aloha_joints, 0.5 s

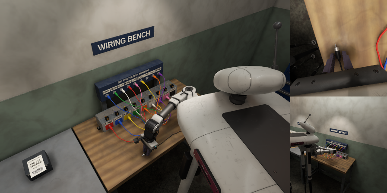R joints 17 86 -97 143 -100 79 15, 394 277 875, -7 16 -98, 93 37 -1, 24. Torso joints 656. Base. Camera -212 439 1872, 73 -19 -65, -26 -97 -1
[0.293, 1.504, -1.695, 2.490, -1.749, 1.377, 0.257, 0.22, 0.656, 0.000, 0.000, 0.000]

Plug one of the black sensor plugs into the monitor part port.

[0.293, 1.503, -1.699, 2.492, -1.757, 1.376, 0.258, 0.00, 0.656, 0.000, 0.000, 0.000]
